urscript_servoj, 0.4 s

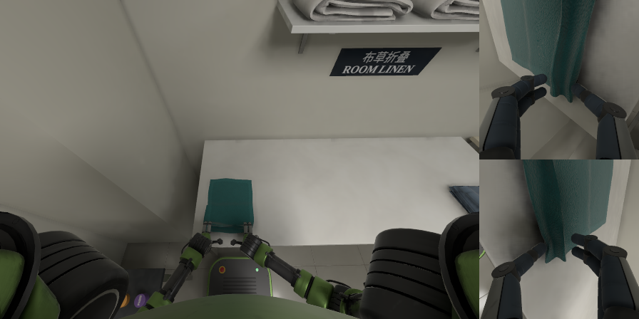R joints -54 -21 94 -3 -68 56, 314 -39 839, 71 2 -70, 70 -3 71, 38, tips 0 -28 146, 12 27 147, -12 27 147. L joints -25 -31 99 -5 -65 27, 318 169 840, 71 3 -71, -71 3 -71, 37, tips 0 28 146, 12 -27 147, -12 -27 147. Torso joints 807. Base. Head 0 55. Camera 103 0 1802, 57 0 -82, 0 -100 0
servoj([-0.9475, -0.3708, 1.6343, -0.0553, -1.1794, 0.9727]) # right
rq_move(179) # right
set_thumb([0.000, -0.028, 0.146]) # right
set_index([0.012, 0.027, 0.147]) # right
set_middle([-0.012, 0.027, 0.147]) # right
servoj([-0.4448, -0.5409, 1.7346, -0.0878, -1.1350, 0.4799]) # left
rq_move(179) # left
set_thumb([0.000, 0.028, 0.146]) # left
set_index([0.012, -0.027, 0.147]) # left
set_middle([-0.012, -0.027, 0.147]) # left
set_torso([0.807])
set_base([0.000, 0.000, 0.0000])
set_head([0.0005, 0.9585])

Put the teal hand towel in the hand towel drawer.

servoj([-0.9897, -0.4289, 1.8201, -0.0327, -1.3248, 1.0031]) # right
rq_move(163) # right
set_thumb([0.000, -0.032, 0.146]) # right
set_index([0.012, 0.030, 0.147]) # right
set_middle([-0.012, 0.030, 0.147]) # right
servoj([-0.4805, -0.6165, 1.9229, -0.0721, -1.2734, 0.5000]) # left
rq_move(163) # left
set_thumb([0.000, 0.031, 0.146]) # left
set_index([0.012, -0.030, 0.147]) # left
set_middle([-0.012, -0.030, 0.147]) # left
set_base([0.000, 0.000, 0.0003])
set_head([-0.0022, 0.9582])
